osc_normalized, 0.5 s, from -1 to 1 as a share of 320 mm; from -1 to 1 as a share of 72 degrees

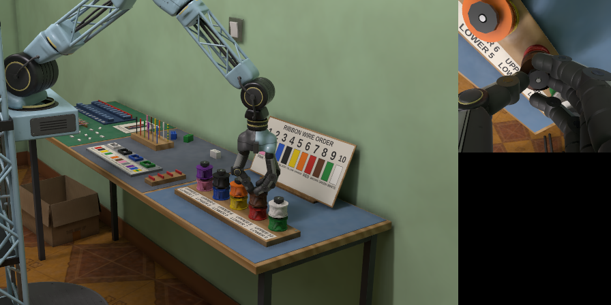R 573 -539 118, 1 0 -100, 83 -56 1, 22, tips 0 -19 175, 30 5 173, 0 26 179, -30 4 173. Base. Camera -384 -2140 821, 45 84 -31, 88 -47 1

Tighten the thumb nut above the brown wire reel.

[0.002, 0.011, 0.000, -0.002, -0.003, -0.752, 0.90, 0.000, -0.012, 0.005, 0.000, 0.007, 0.003, 0.000, 0.008, 0.002, 0.000, 0.010, 0.003, 0.000, 0.000, 0.001]
